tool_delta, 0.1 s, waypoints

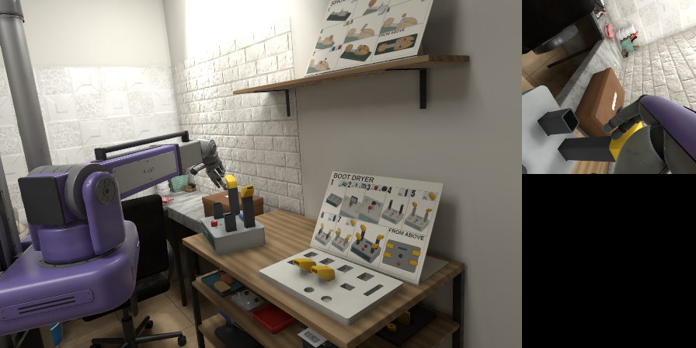R -193 302 1415, 42 88 22, -41 -3 91, 53, tips 15 14 122, 24 81 123, 6 81 123, -8 31 78, -18 33 70. Camera 529, -2 19 98, 100 9 0

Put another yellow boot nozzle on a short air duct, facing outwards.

R462443464503500502499t500500500i500500500r500500499l500500501
